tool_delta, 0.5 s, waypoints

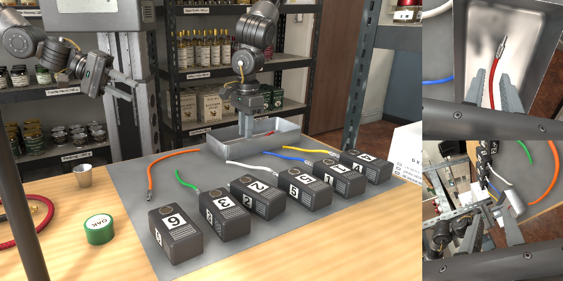R -209 183 771, 89 41 -18, -40 91 9, 30. L 98 333 849, 0 100 0, -41 0 91, 24. Camera 384, -1 39 92, 100 2 0

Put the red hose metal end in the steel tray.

R500500500500500500500 L426506429500500500500
